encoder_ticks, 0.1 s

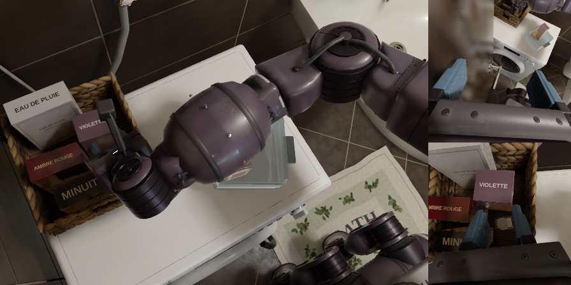R joints 21 69 -25 83 -153 85 96, 532 -684 996, 9 -70 -71, -99 -13 0, 37. L joints 140 61 -109 143 41 -21 -88, 369 -34 1335, 37 -75 -55, -92 -40 -7, 94. Torso joints 309. Camera 527 -451 1643, -24 -22 -94, -87 49 11
2286,2838,1759,2996,307,3017,3142,37,3640,2739,803,3678,2517,1809,1048,94,309

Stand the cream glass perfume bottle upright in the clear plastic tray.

2285,2836,1757,2995,304,3014,3144,37,3640,2739,803,3678,2517,1809,1048,94,309
